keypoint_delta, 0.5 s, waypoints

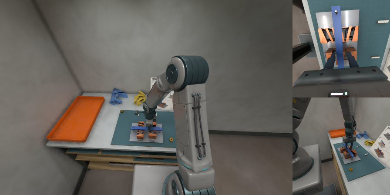R 21 693 430, 0 100 1, 2 -1 100, 39. Base. Camera 1594, 0 69 73, 100 0 0

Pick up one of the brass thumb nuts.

R407479579524499491475500506
